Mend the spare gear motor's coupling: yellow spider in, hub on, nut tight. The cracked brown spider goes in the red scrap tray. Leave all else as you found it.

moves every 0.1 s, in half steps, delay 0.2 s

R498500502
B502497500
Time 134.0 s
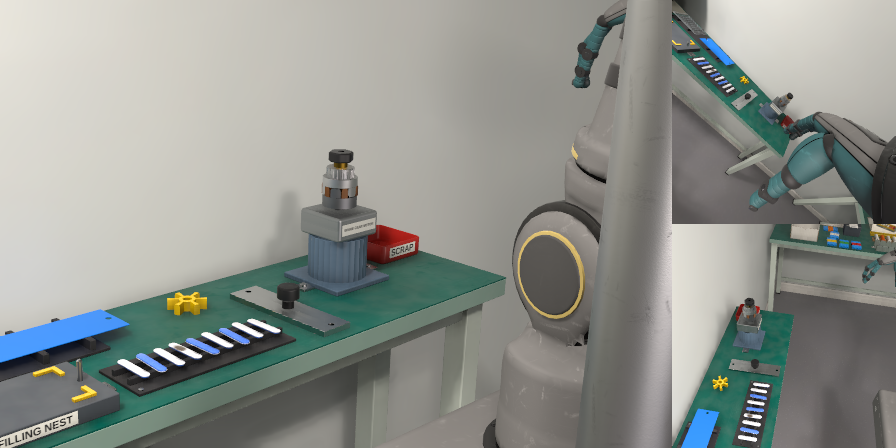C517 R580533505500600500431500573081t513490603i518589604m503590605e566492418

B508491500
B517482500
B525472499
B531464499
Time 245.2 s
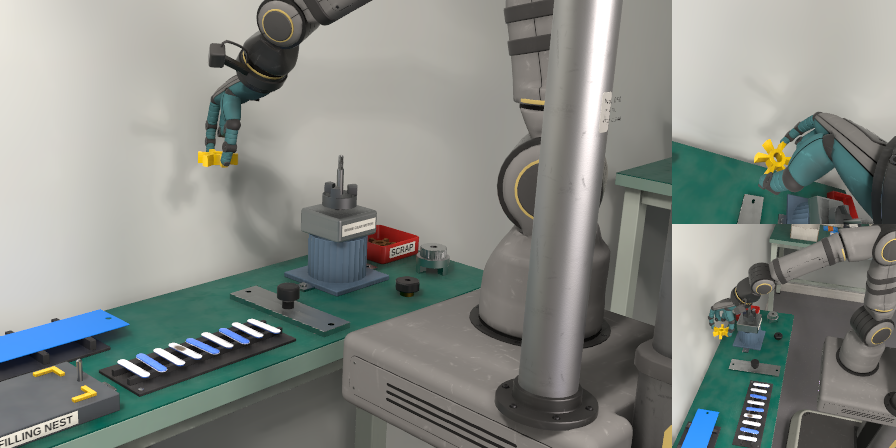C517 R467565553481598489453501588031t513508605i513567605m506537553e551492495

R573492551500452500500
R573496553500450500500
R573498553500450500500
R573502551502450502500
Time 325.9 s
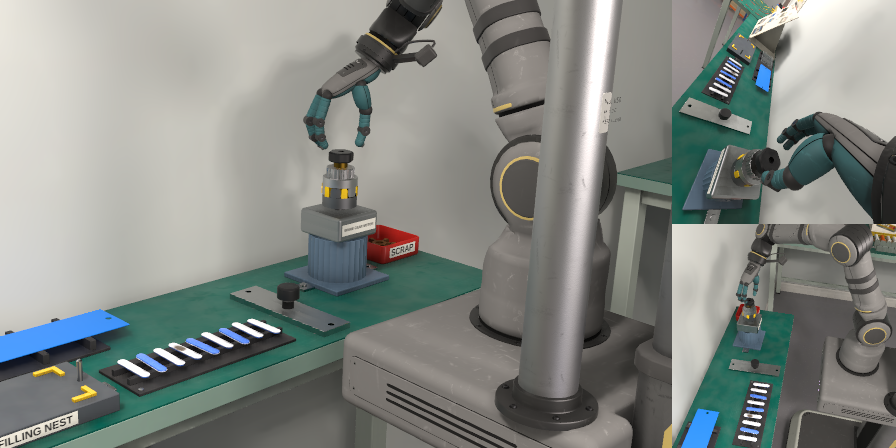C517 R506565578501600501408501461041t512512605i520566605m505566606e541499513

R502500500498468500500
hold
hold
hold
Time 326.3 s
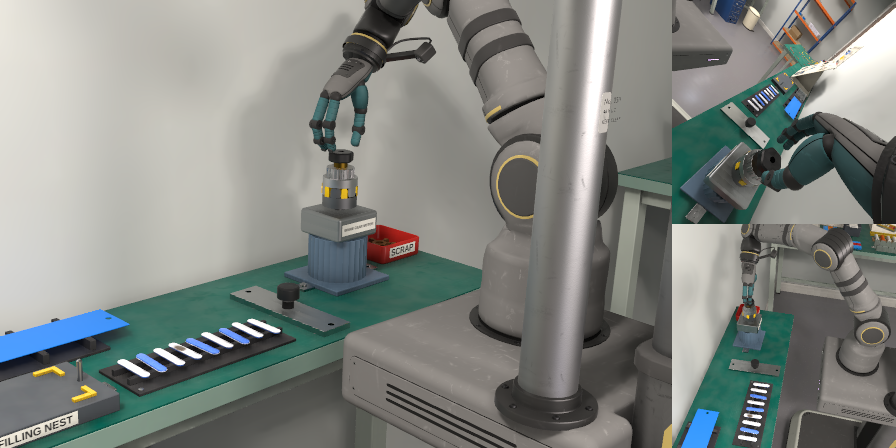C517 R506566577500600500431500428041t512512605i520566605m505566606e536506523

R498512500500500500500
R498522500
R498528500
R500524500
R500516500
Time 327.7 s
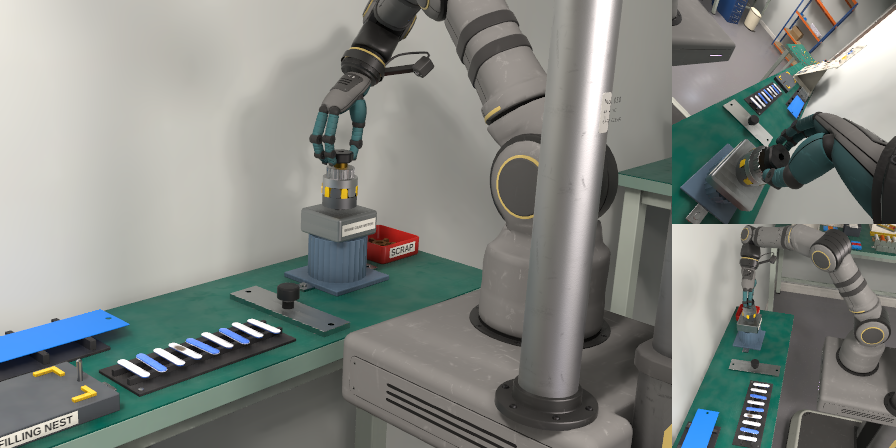C517 R506571577500600500431500428034t512515605i520562605m505561606e536507524

Ri500495500m500499499
Rt501510498i500497499m500496498
Rt502527493i499490497m500489495
Rt504539485i498484494m499482492
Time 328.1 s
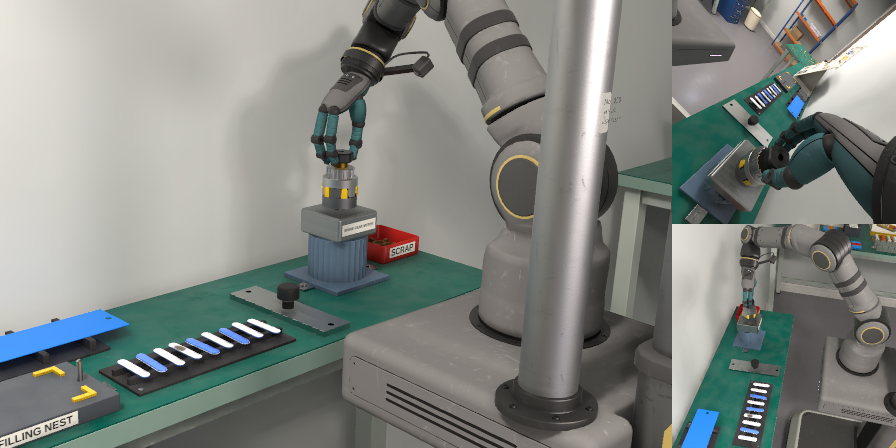C517 R506571577500600500431500428031t512514605i520557606m505558606e536507524

Ri498483494m499482492
R500500500500508500500t505537485i498482494m499481492
R500498500500516500500t505537484i497481493m500480491
R500498500500522500500t505538484
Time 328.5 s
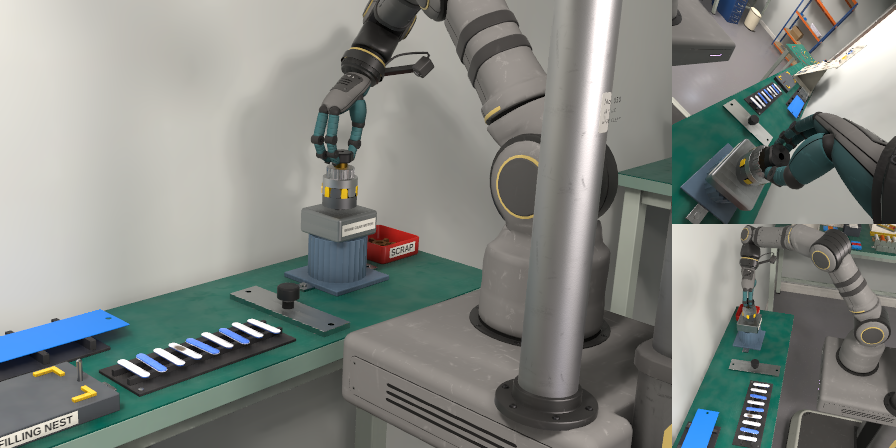C517 R506571577500600500431500428026t512518604i520557605m505557605e536507524

R500500500500524500500t506538483e500490484
R500500500500526500500t507541480i497480492m496478489
R500500500500526500500
R500498500500526500500t510541480
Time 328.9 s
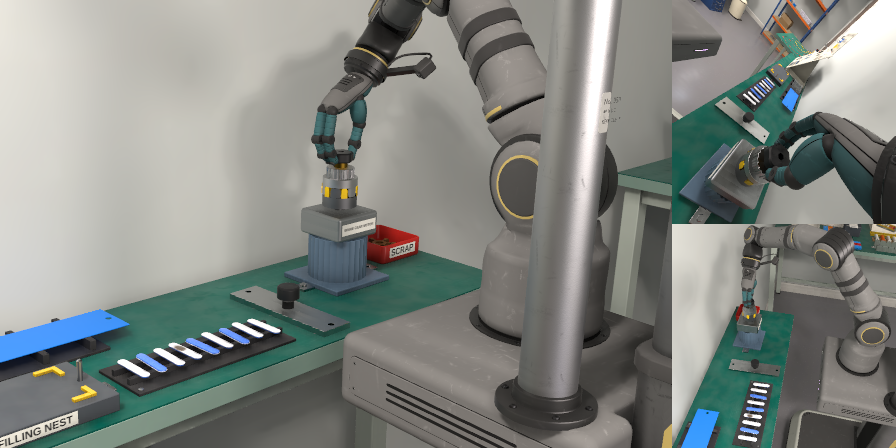C517 R506571577500600500423500437026t510517604i520556605m509557605e536505522

R498498500500524500500t512540481m504481491
R498498500500520500500
R498498500500516500500
R498498500500512500500
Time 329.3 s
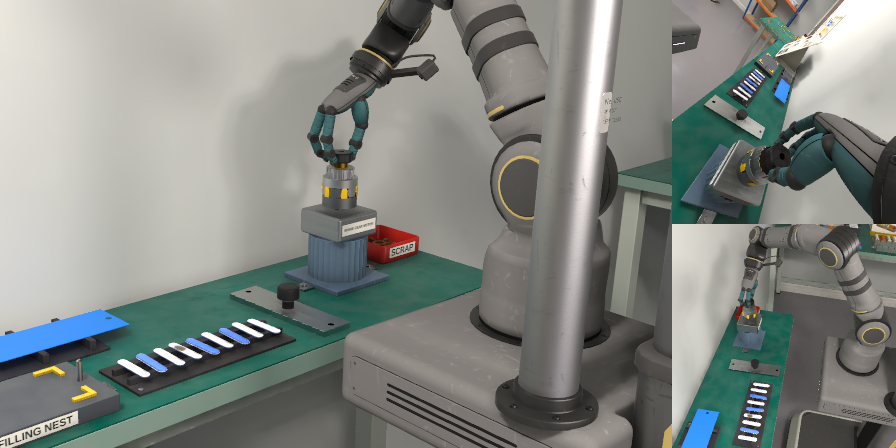C517 R506571577500600500414500448024t507519604i520556605m500554605e537503519

R498498500500512500500
R498498500500510500500t515540481i497479492
R500498500500510500500
R500498500500510500500
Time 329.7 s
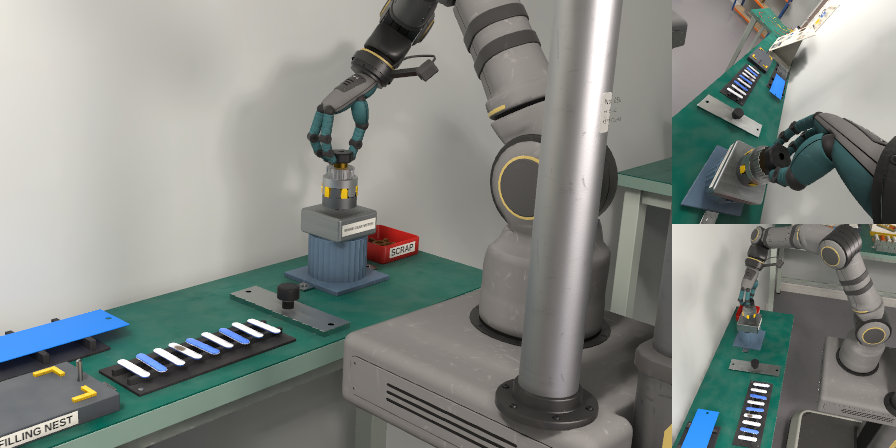C517 R506571577500600500411500454024t506519604i521556605m501555605e538502518

R500498498500512500500
R500498498500510500500t516540480i493479491m503481491
R500498498500510500500
R500498500500510500500
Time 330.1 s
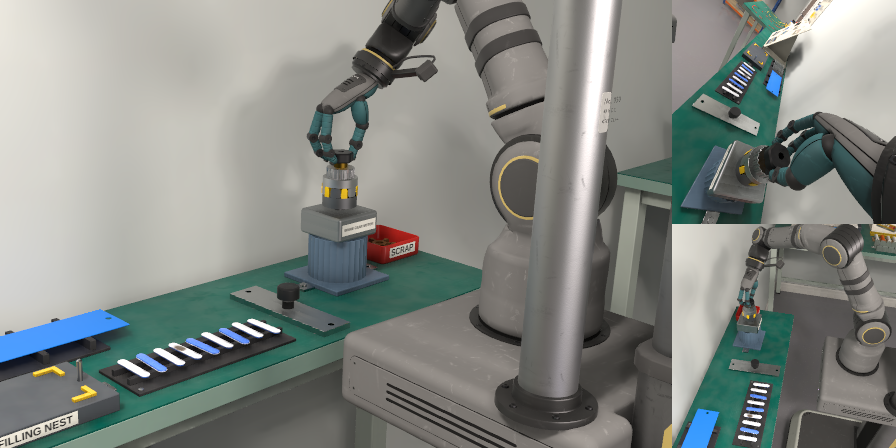C517 R506571578500600500409500458023t506519604i524555605m501555605e538502517

R498500502500512500500i500479492
R502500500500516500500
R502500498500520500500
R502500496500520500500
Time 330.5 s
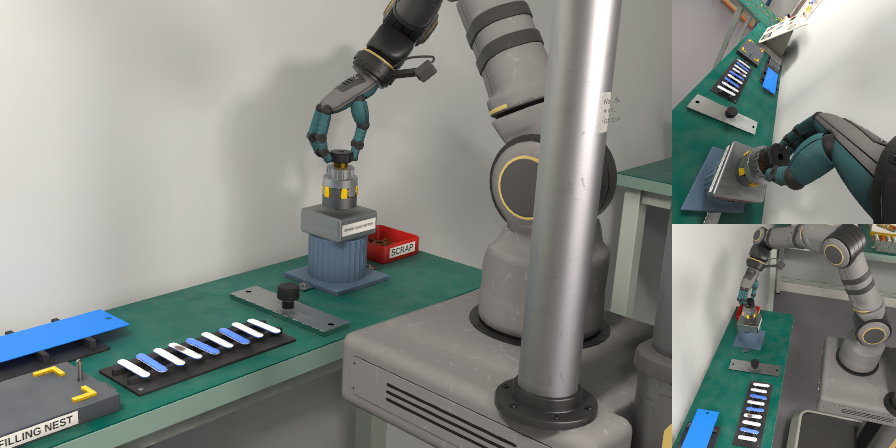C517 R505571578500600500407500462025t510517604i514557605m501554605e539501516

R502500496500516498500
R502500494500512498500i498477491m503484492
R502500494500510500500
R502500494500510500500
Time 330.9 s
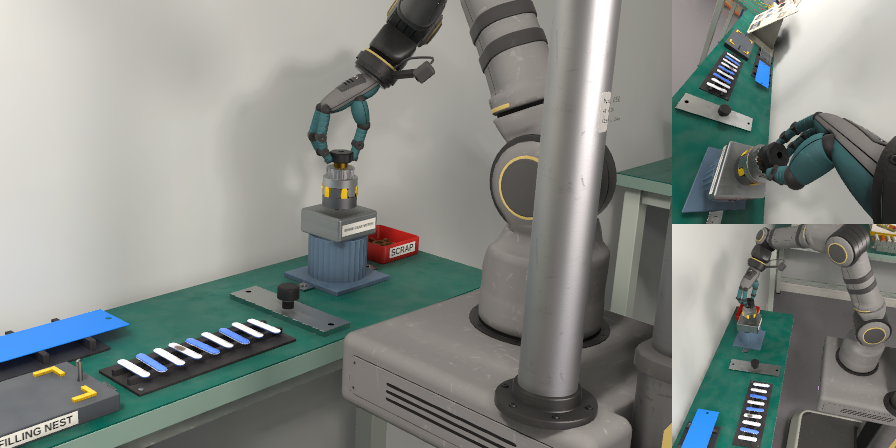C517 R505571578500600500404500472024t510518604i519557605m501553605e540500515

R502500492498508500500i496476490
R502500492498506498500
Ri493476489
Ri488476488
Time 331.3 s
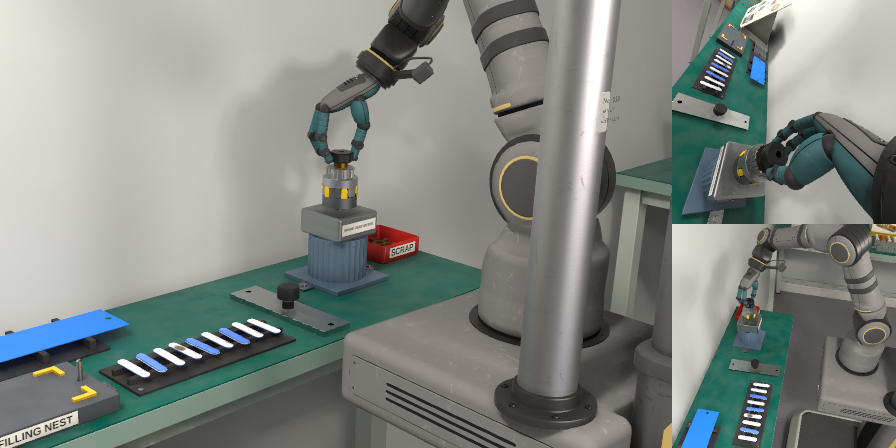C517 R505571579500600501403500478023t510518604i524556605m504553605e541499513

R502498492500500500500
Rt514541480i497477490
hold
R502498498i501478492
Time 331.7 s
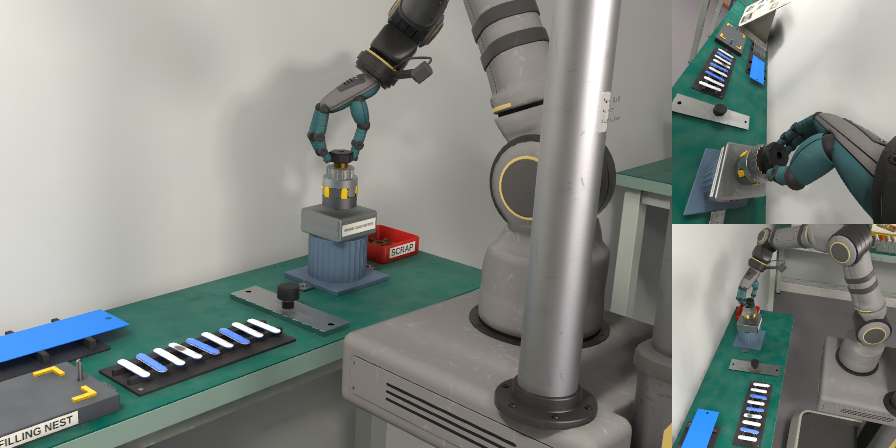C517 R505571578500600500402500479024t509518604i518557605m504554605e541499513

Ri505481493
Ri504479493
Rt510540480i499476490m500487493
hold
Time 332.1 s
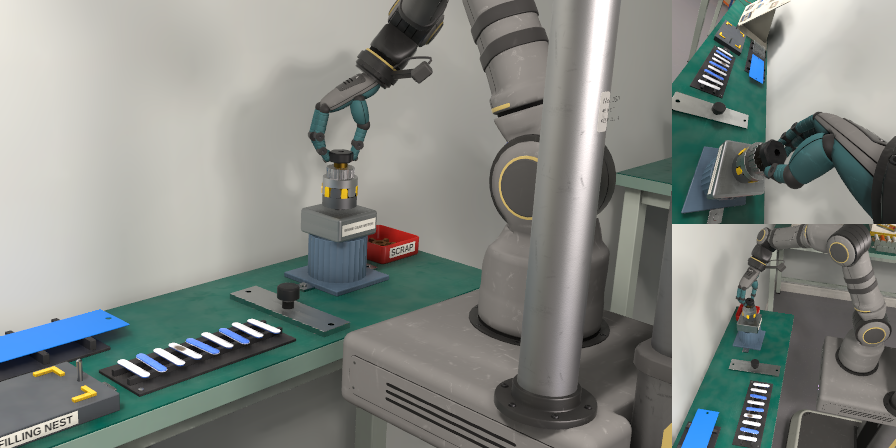C517 R505571579500600501402500479023t513519604i518558605m504552604e540499514

hold
R502498488t505522493i502486496m500493497
R502500486498498500500t501500500i503499500m501500500
R502500486498496500500t501499500i502501500m500501500
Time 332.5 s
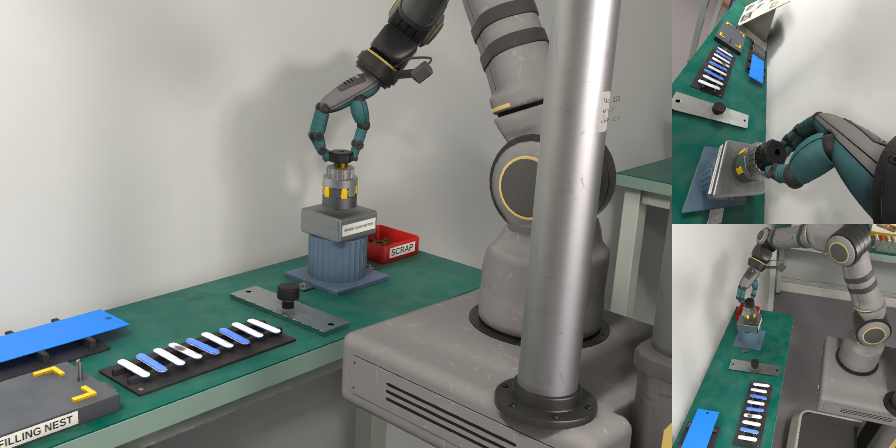C517 R505571579500600501402500479022t513519604i514557605m504551604e540499514

R502500486498492500500t502499500i501502500m500501500
R504500490500482500500t502500499i501502500m500501499
R504500492500468498500t502499499i501503500m501501499
R504500496500458498500t502495499i501508500m501508499
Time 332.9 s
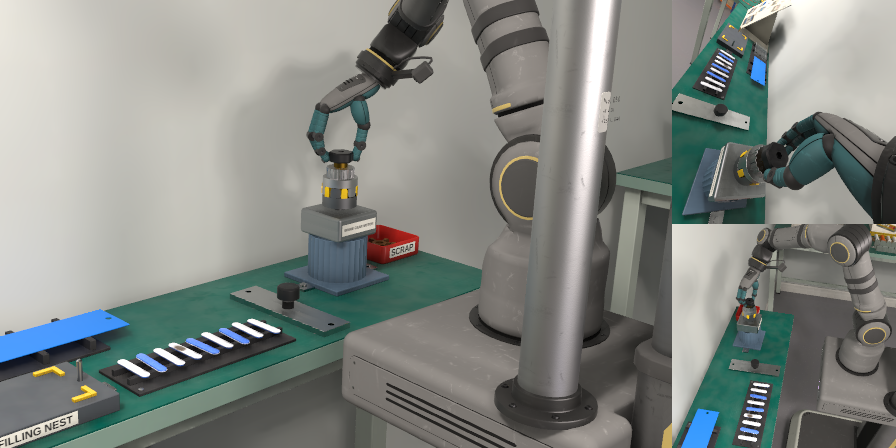C517 R505571578500600500403500477029t511516605i517560605m504554605e540499514

R504500498500454500500t502495500i502507500m501511500
R504500500500454500500t501497501i502504500m501511500
R502500500498456500500t500501501i502500500m501505501
R502500500498468500500m500500501
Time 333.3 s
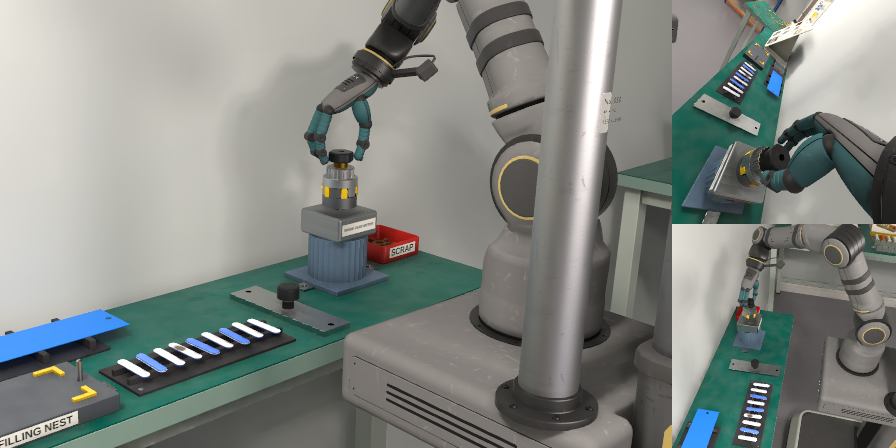C517 R506571577500600500411500455042t514511604i519567605m505564605e539501517

Rt499502500
R502500500500494500500i500499500m500498500
hold
hold
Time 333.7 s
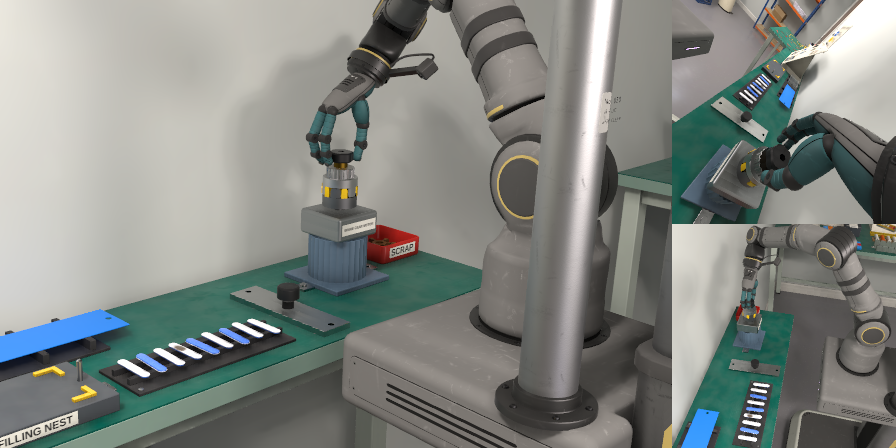C517 R506571577500600500420500440041t513512605i520566605m505566606e537504521

Rt500503500i500497500m500497500
Rt500505500i500495500m500495500
Rm500495500
Rt500504500i500495500m500495500
Rt500501500i500495500m500495500
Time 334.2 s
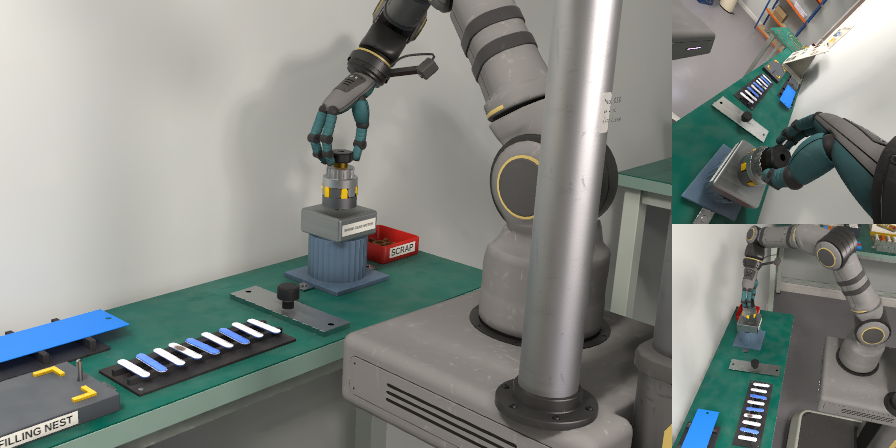C517 R506571577500600500420500440034t513515604i520563605m505562605e537504521

Rt500499500i500495500m500495500
Ri500495500m500500499
Rt500508498i499497499m500496498
Rt502527492i498489497m499488495
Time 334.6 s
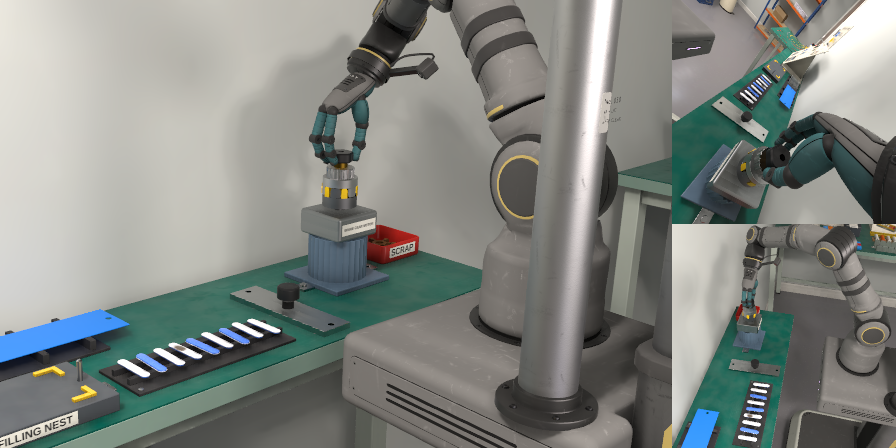C517 R506571577500600500420500440030t513515605i520558605m505559606e537504521

Rt504540483i497482493m499480492
R500500500500502500500t503533488i498485495m499483494
R498500500500508500500i498484494
R498500502500516500500m500483493
R498500502500522500500t504536485i498482494m500481492
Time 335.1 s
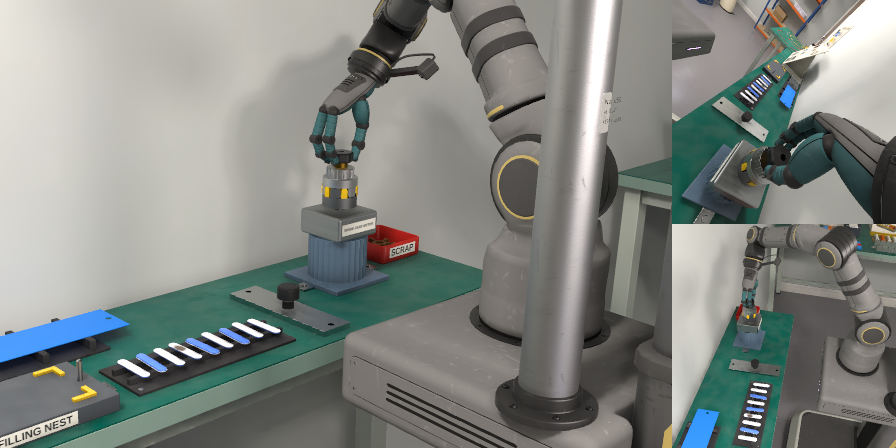C517 R506571577500600500420500440026t513519604i519557605m505558605e537504521

R498500502500526500500t505540481i498481493m500479491
R498500502500526500500t506543477i497479491m499477489
R498500502500526500500
Rt508543477
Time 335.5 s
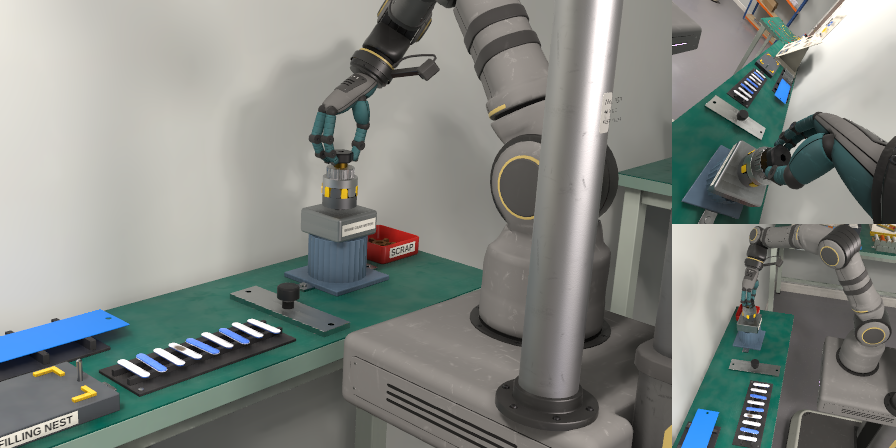C517 R506571577500600500414500449026t511519604i520555605m506558605e538503519

Rt511543477
hold
hold
R498500502500500500500
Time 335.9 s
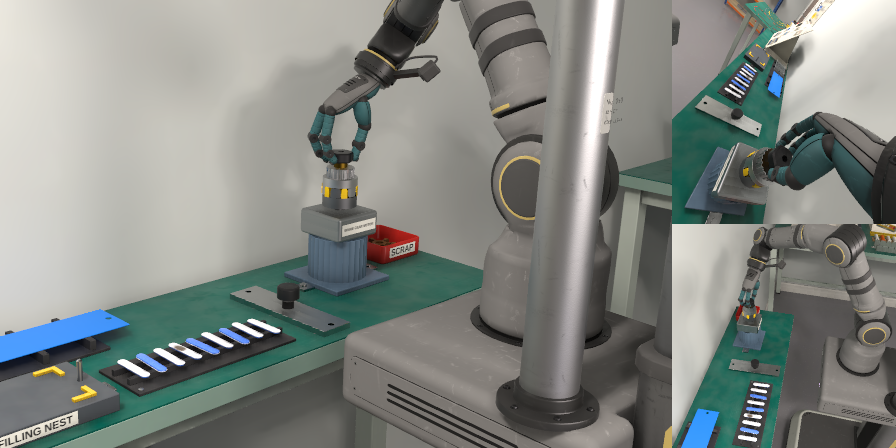C517 R506571576500600500409500458024t508519604i517556605m498557605e539501517

hold
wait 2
R500500502500500500500
hold
hold
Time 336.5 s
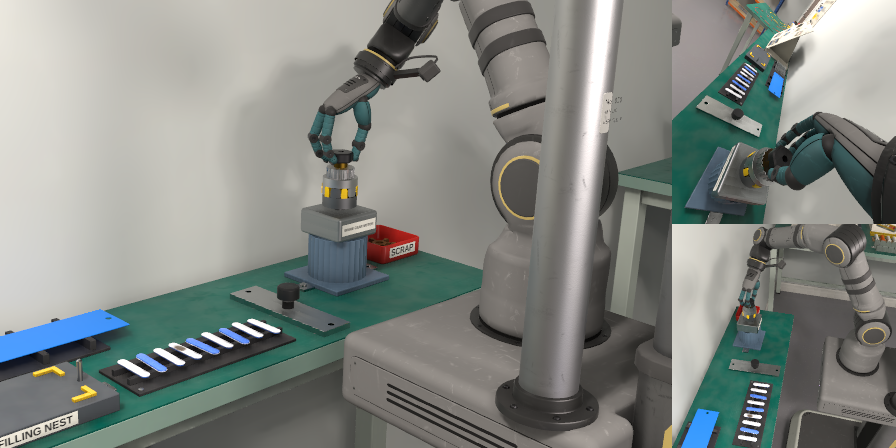C517 R506571576500600500410500457024t508519604i517556605m498557605e539501517

hold
R500500502500500500500
Ri500478491m506477488
hold
hold
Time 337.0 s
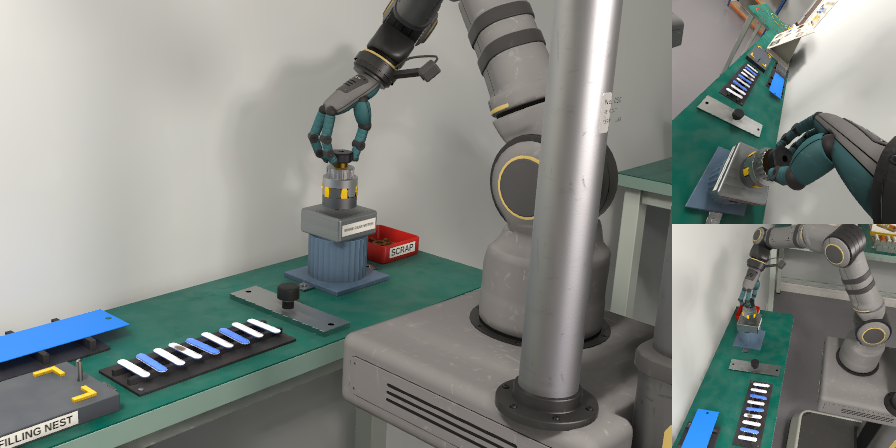C517 R507571576501600500410500456024t508519604i516556605m498557605e539501517

Rm499477489
hold
Rt508533487i502484494m498484493
R498500504500504500500t502510498i500496499m499495499
R496500506500506500500t500499500i499501500m499500500
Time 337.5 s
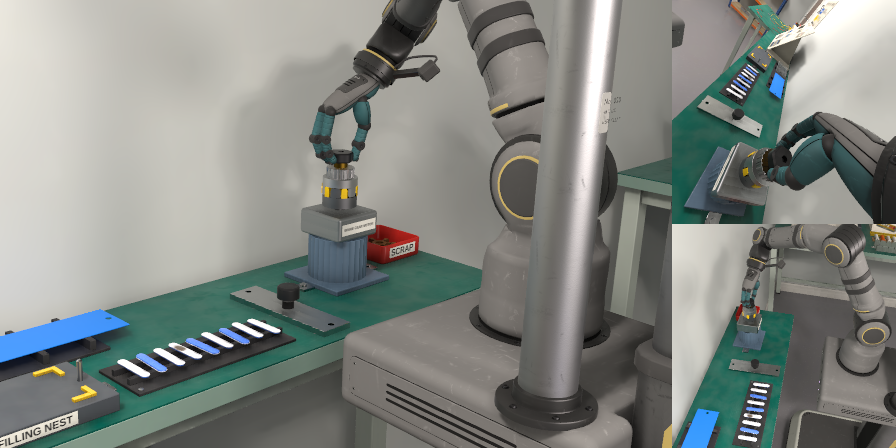C517 R506571576500600500410500456026t508519604i516556605m507558605e539501517

R496500504500506500500t500498500i497502500m500501500
R498500504t500499500i498502500m500501500
Rt500499500i499502500m500502500
R500496504t501494499i499506500m500505499
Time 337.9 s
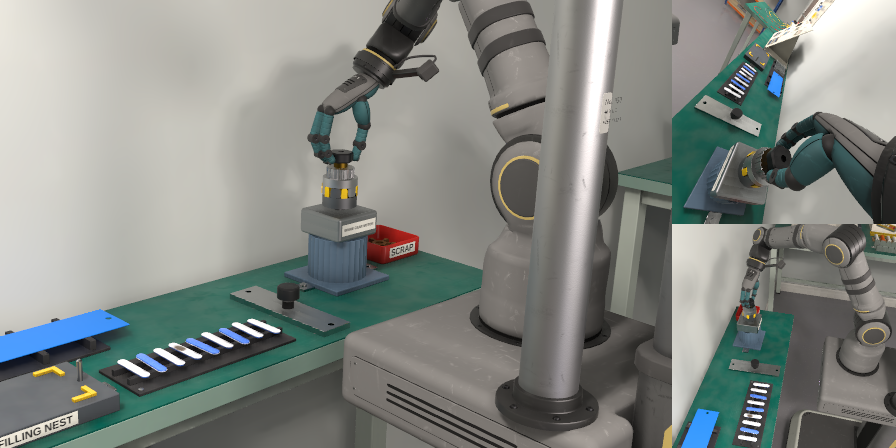C517 R506571577501600500410500457029t508516604i517557605m507560606e539501517

R500480502t503489499i501512500m500510499
R502462500500498500500t504487500i502517500m499514499
R506440496t503491501m499510500
R512426490t502496501i502507500
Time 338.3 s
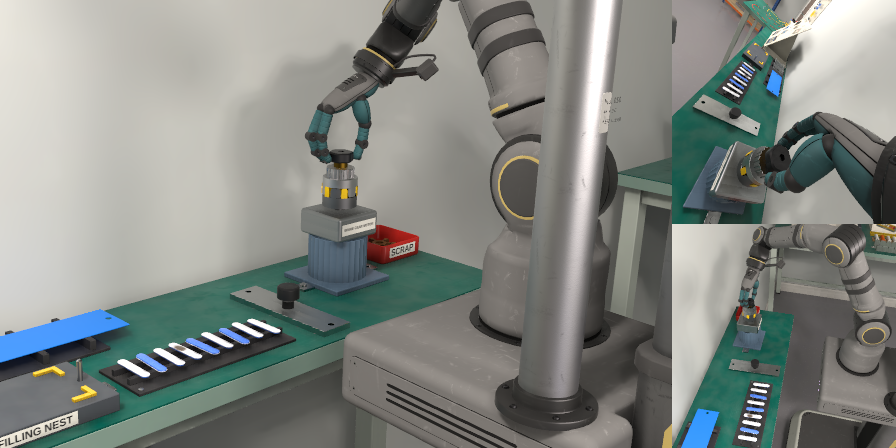C517 R506570577501600500409501459041t509511604i516563605m506566605e539501517

R522420480i502501500
R529424473
R529440473
R526458479500500502500
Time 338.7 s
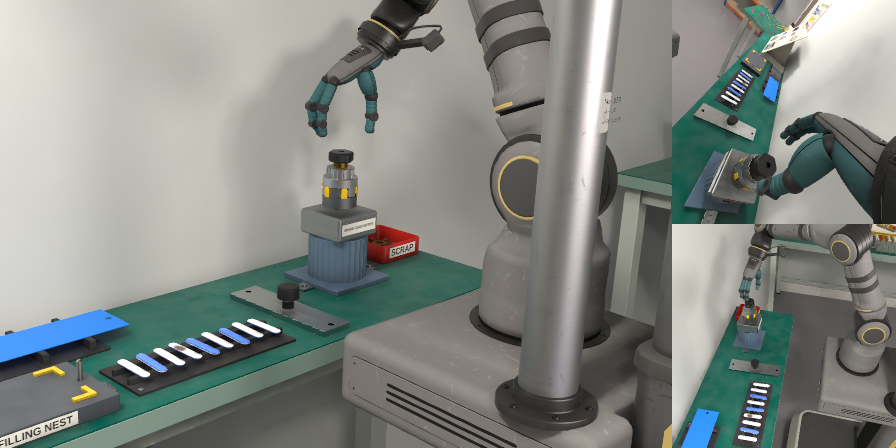C517 R508559575500600500409501458061t512502604i519576605m505575605e543498514

R516476488
hold
hold
hold
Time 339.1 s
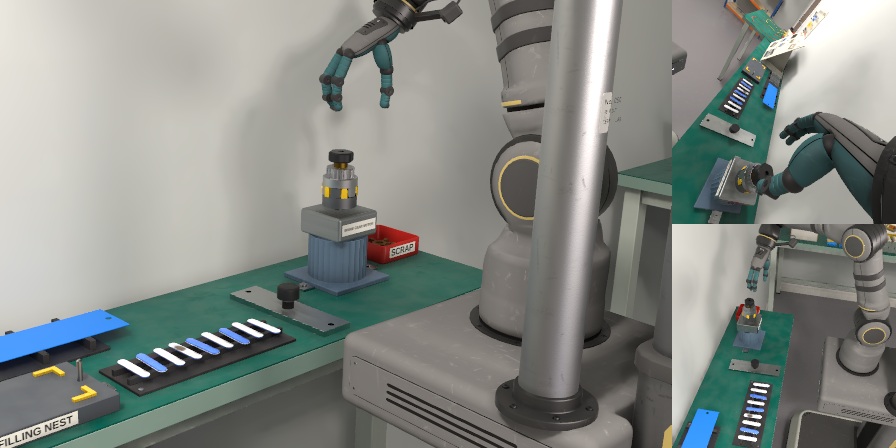C517 R512550572500600501409500458060t512502605i520576605m505575605e548495509

hold
hold
hold
hold
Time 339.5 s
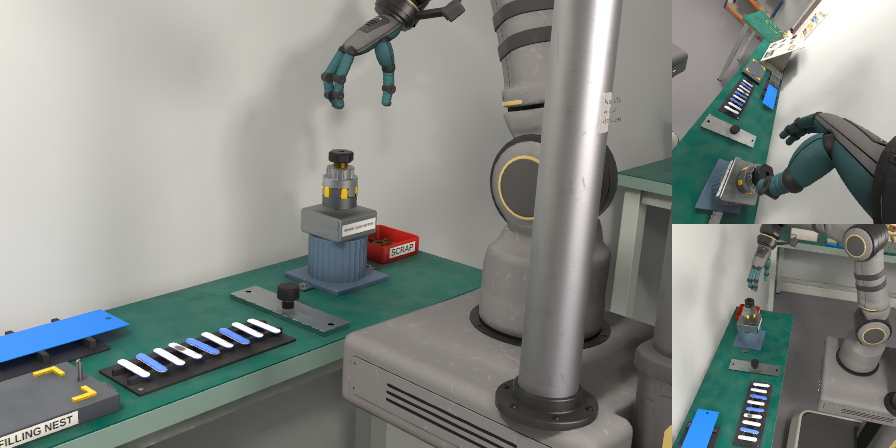C517 R512550571500600501409500458060t512502605i520576605m505575605e548495509

hold
hold
hold
hold
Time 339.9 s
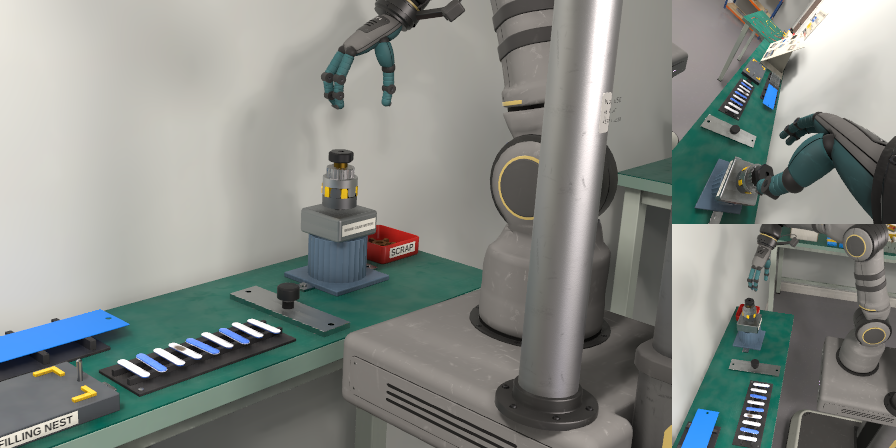C517 R512550571500600501409500458060t512502605i520576605m505575605e548495509

done
